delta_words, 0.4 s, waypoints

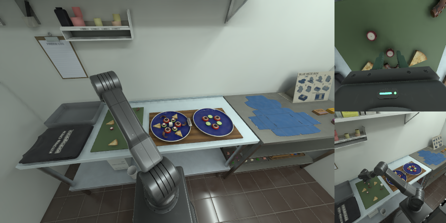R -389 676 694, 1 100 0, 100 -1 4, 36. Base. Head -7 42. Camera 718, 0 67 74, 100 0 0

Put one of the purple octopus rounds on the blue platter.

R down 17 near 1 tipaway 0 B500500500 E501500
